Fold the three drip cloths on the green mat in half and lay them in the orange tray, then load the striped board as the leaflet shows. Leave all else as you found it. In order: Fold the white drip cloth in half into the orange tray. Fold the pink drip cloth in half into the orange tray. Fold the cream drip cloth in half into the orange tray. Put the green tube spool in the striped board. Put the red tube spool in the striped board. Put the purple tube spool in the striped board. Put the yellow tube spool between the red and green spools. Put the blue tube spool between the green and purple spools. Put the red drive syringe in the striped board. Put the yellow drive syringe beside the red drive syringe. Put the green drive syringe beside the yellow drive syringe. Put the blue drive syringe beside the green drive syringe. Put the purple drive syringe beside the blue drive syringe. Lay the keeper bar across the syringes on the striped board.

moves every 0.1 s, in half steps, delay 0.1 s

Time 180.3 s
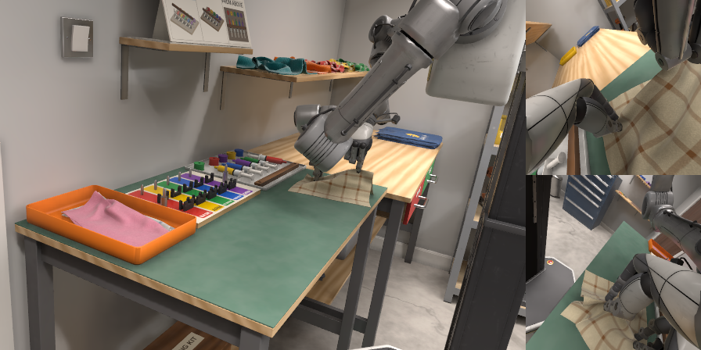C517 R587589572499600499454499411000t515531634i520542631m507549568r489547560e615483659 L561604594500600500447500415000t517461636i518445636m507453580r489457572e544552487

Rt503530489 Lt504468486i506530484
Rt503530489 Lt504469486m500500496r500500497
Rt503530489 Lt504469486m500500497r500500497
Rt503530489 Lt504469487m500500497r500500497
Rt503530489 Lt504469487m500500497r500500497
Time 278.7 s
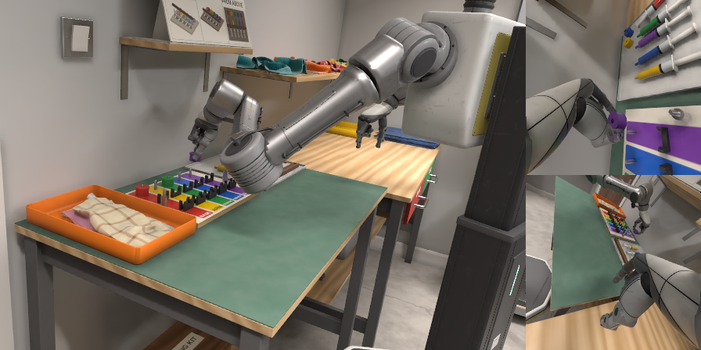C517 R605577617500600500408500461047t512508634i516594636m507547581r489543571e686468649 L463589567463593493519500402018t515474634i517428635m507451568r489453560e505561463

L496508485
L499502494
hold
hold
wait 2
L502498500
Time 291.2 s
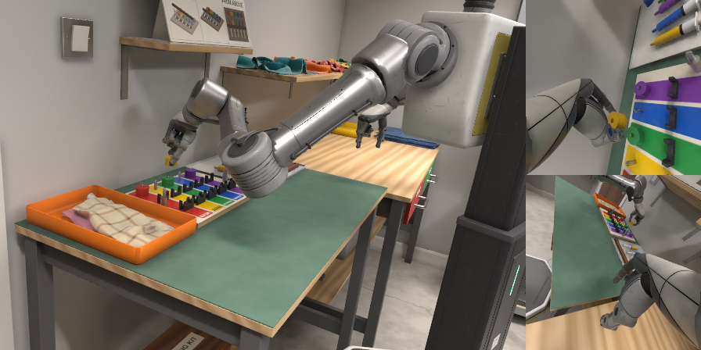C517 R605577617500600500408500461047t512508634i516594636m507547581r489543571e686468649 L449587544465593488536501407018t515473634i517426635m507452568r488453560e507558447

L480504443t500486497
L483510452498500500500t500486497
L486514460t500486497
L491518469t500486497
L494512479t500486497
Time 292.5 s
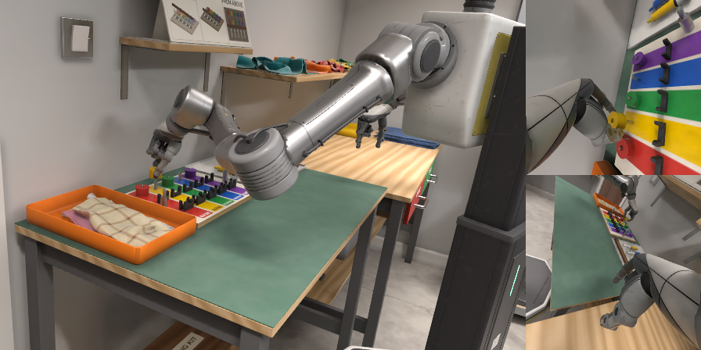C517 R605577617500600500408500461047t512508634i516594636m507547581r489543571e686468649 L442591528465593487536500407018t515473634i517426635m507452568r488453560e510553435

L504498500t500486497
Lt500486497
Lt500486497
Lt500486497
L502502498t500486497
L502506498t500486497
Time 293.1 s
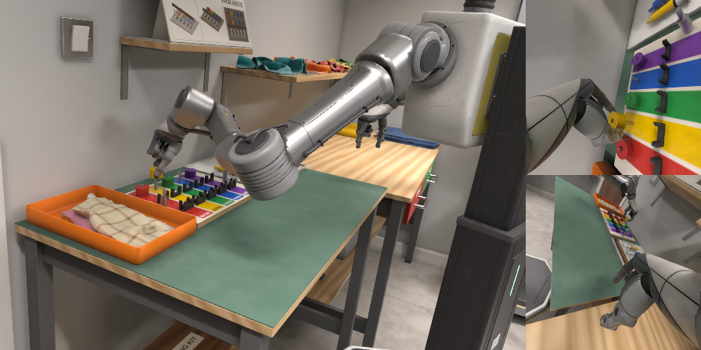C517 R605577617500600500408500461047t512508634i516594636m507547581r489543571e686468649 L443592528465593487536500407018t515473634i517426635m507452568r488453560e510554435

L502510498t500486497
L500510498t500486497
L500510498t500486497
L502510500t500486497
L502508500t500486497
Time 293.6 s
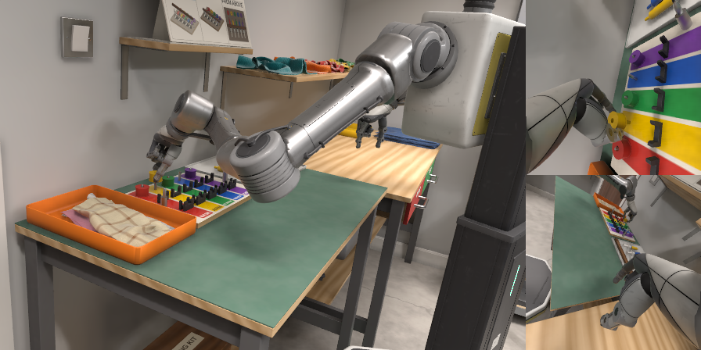C517 R605577617500600500408500461047t512508634i516594636m507547581r489543571e686468649 L443594528465593487536500407018t515473634i516426635m507452568r488453560e511555435

L502508500t500486497
L502508498t500486497
L502510498t500486497
L502510498t500486497
L502510500t500486497
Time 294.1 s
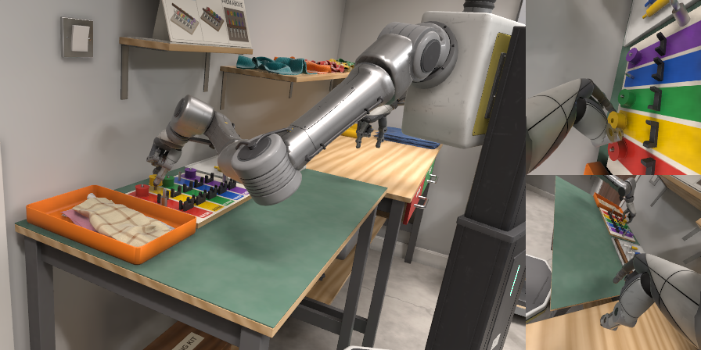C517 R605577617500600500408500461047t512508634i516594636m507547581r489543571e686468649 L443597528465593487536500407018t515473634i517426635m507452568r488453560e512556435

L502510500t500486497
L502508498t500486497
L502508498t500486497
L500508498t500486497
Lt500486497
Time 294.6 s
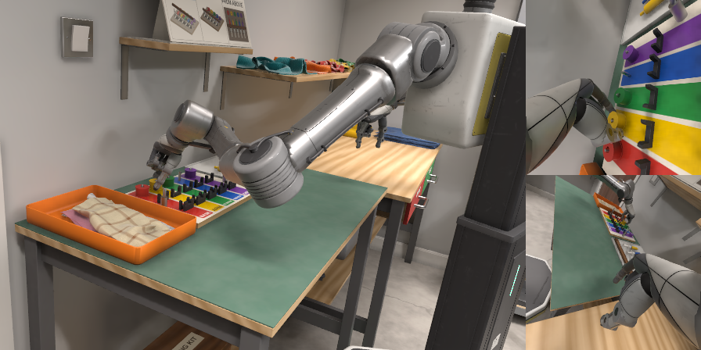C517 R605577617500600500408500461047t512508634i516594636m507547581r489543571e686468649 L443600528465593487536500407018t515473634i517426635m507452568r488453560e513557436

Lt500486497
Lt500486497
Lt500486497
Lt500489498i501510498
L502498500t500496499i500504499
Lt500501500i500499500
hold
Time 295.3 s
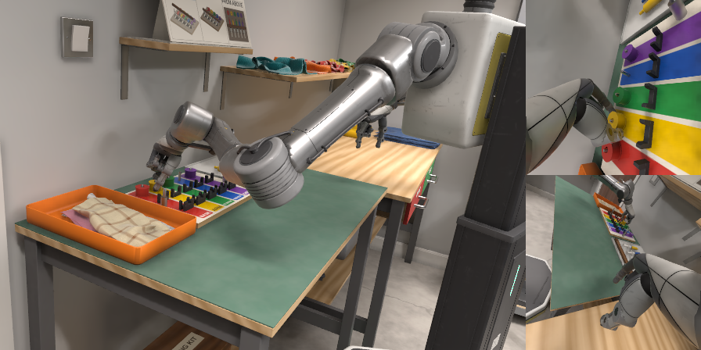C517 R605577617500600500408500461047t512508634i516594636m507547581r489543571e686468649 L443601528465593487536500407019t515473634i516425635m507452568r488453560e513558436

L502498498t500501500
Lt500501500i500499500
Lt499503500i500497500
Lt499506500i500493500m500501504r500502503
Li500495500m500501507r500501505
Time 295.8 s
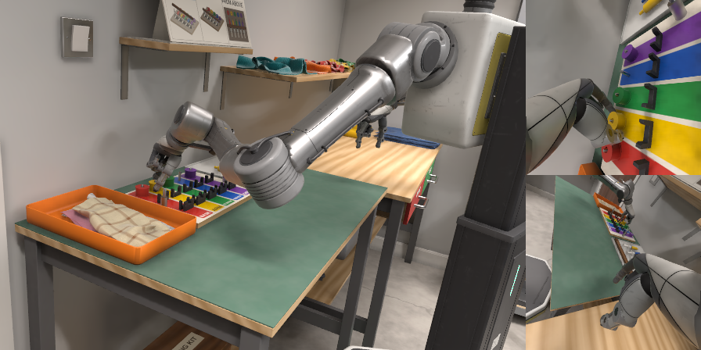C517 R605577617500600500408500461047t512508634i516594636m507547581r489543571e686468649 L443601528465593487536500407023t514476634i516422635m507452568r488453560e513558436

Lt500503500m500502508r500501506
Lm499500507r501501506
Lm499500505r501501505
Lr501502504
Lm500500502r500501503
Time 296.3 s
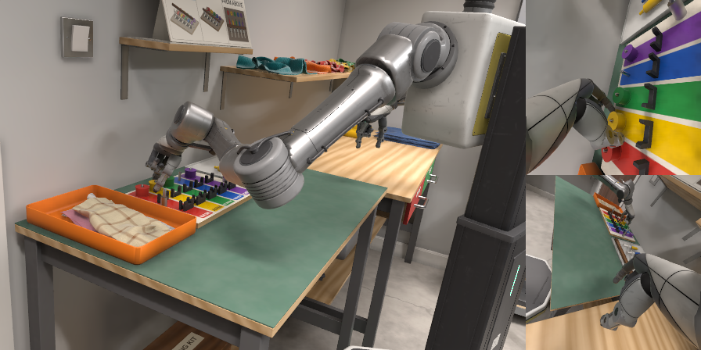C517 R605577617500600500408500461047t512508634i516594636m507547581r489543571e686468649 L443601528465593487536500407029t513481634i516418635m506453579r489455569e513558436

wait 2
L502486500
L502474500
L502464498
L502462498
L502460502
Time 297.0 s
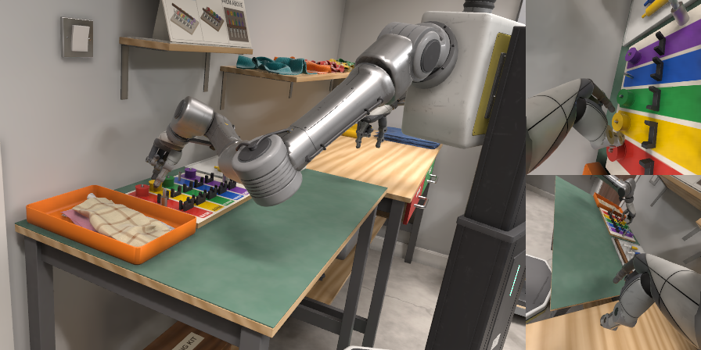C517 R605577617500600500408500461047t512508634i516594636m507547581r489543571e686468649 L443597528465593487536500407029t513481634i516418635m507453580r489456571e512556435

L505460513
L513464530
L521468549
L524480559500504500500
L526490559500508500500
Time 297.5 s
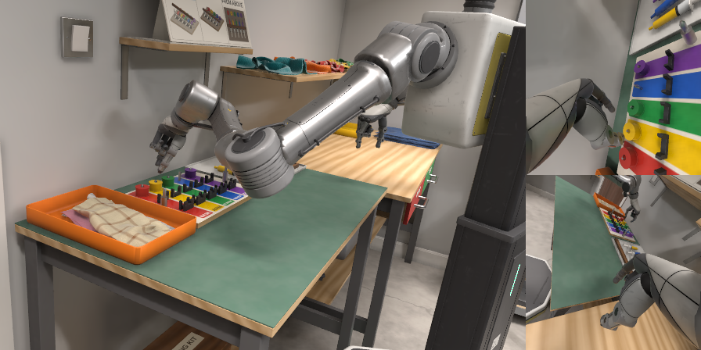C517 R605577617500600500408500461047t512508634i516594636m507547581r489543571e686468649 L445588534465593487536500407029t513481634i516418635m507453580r489456571e508554439

L528498561500512500500
L527498563500514500500
L531498570502516500500
L532498572502518500500
L534500576500518500500
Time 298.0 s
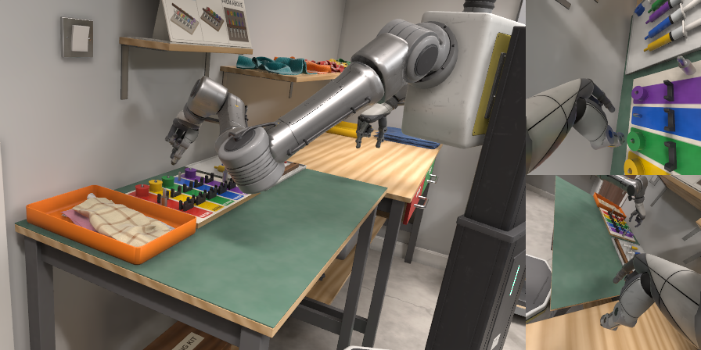C517 R605577617500600500408500461047t512508634i516594636m507547581r489543571e686468649 L452587550464593490526500403029t513481634i516418635m507453580r489456571e504556450

L536500578500518500500
L537500581502518500500
L537500583502518498500
L539500585500518500500
L539500587500518500500
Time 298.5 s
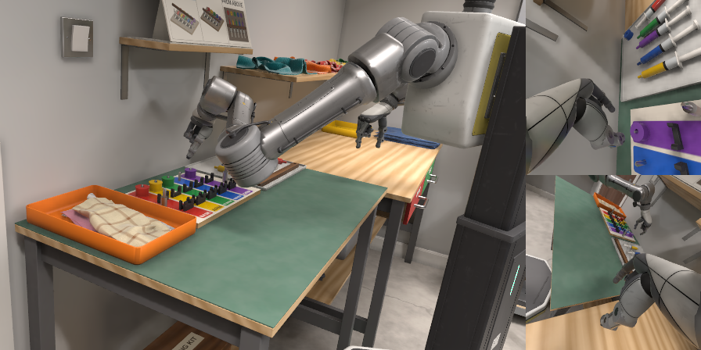C517 R605577617500600500408500461047t512508634i516594636m507547581r489543571e686468649 L460588571463593496510500401029t513481634i516418635m507453580r489456571e502558466

L541502587502518500500
L541502587502518500500
L541502587502518500500
L539500587502518500500
L539502585500518500500
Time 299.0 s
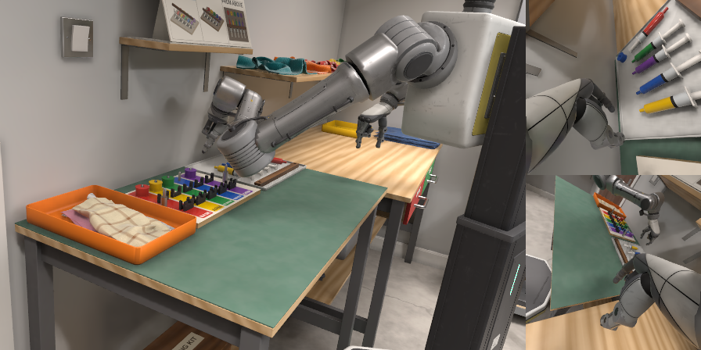C517 R605577617500600500408500461047t512508634i516594636m507547581r489543571e686467649 L470588594462593502495500400029t513480634i516418635m507453580r489456571e501559485

L539502585500518500500
L537502583502518500500
L535502580502518500500
L534504576502518498500
L532504574502516498500
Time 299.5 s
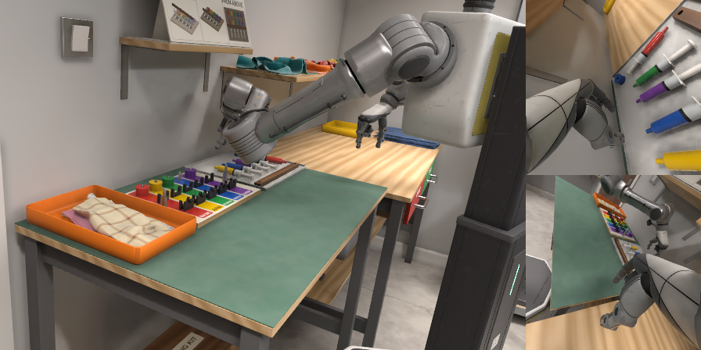C517 R605577617500600500408500461047t512508634i516594636m507547581r489543571e686467649 L480590617463593507479499402029t513480634i516418635m507453580r489456571e503556504

L530506572502510500500
L531506568502506500500
L529510564
L526514561
L524516557
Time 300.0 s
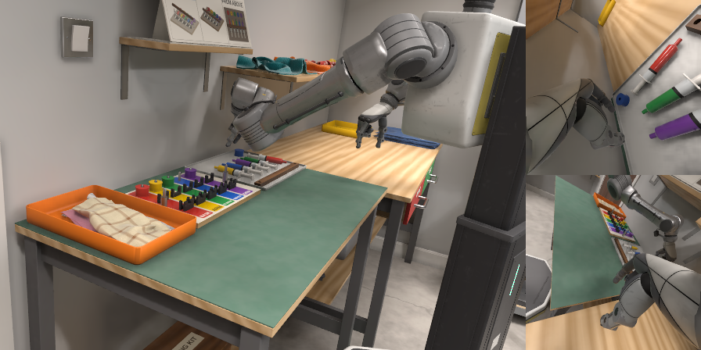C517 R605577617500600500408500461047t512508634i516594636m507547581r489543571e686467649 L488592636465593511470500404029t513480634i516418635m507453580r489456571e508552521

L523518551
L521518547
L520520540
L514524524
L505526507
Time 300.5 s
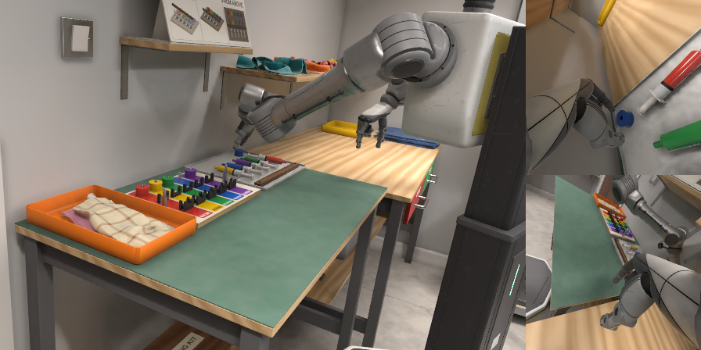C517 R605577617500600500408500461047t512508634i516594636m507547581r489543571e686467649 L494597650465593511470500404029t513480634i516418635m507453580r489456571e516550535

L498528496
L498526496
L500514496
L502504498
hold
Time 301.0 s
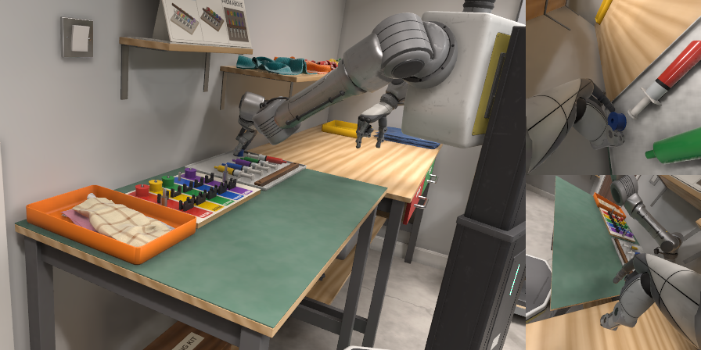C517 R605577617500600500408500461047t512508634i516594636m507547581r489543571e686467649 L494604651465593511471500404029t513480634i516418635m507453580r489456571e519551536

L500498496
Lt500498500i500502500
Lt501494500i500505500
hold
Lt501495500i500505500
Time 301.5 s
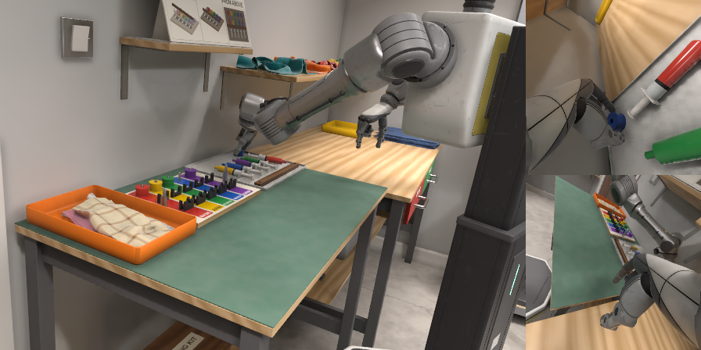C517 R605577617500600500408500461047t512508634i516594636m507547581r489543571e686467649 L494604651465593511471500404026t514479634i516420635m507453580r489456571e519551536

Lt501495500i500505500
Li500505500
Lt500499500i499502500
Lt500495499i500505499m500500499r500500499
Lt501489497i501511497m500500497r500500497
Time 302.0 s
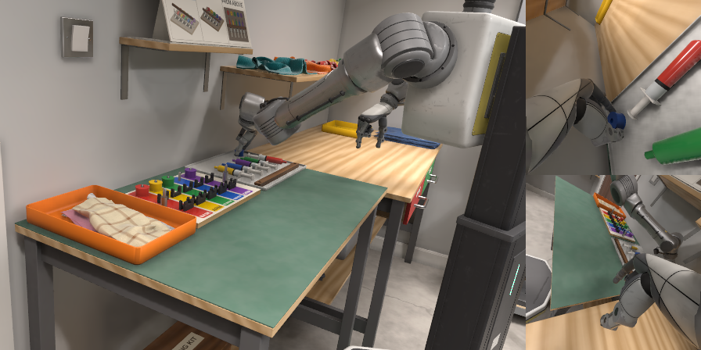C517 R605577617500600500408500461047t512508634i516594636m507547581r489543571e686467649 L494604651465593511471500404019t515473635i516424636m507453580r489456571e519551536

Lt501485496i502515496m500500496
Lt501486496r500500497
Lt501485496m500500497r500500497
Lt501485497i502514497m500500497r500500497
Lt501486497m500500497r500500497
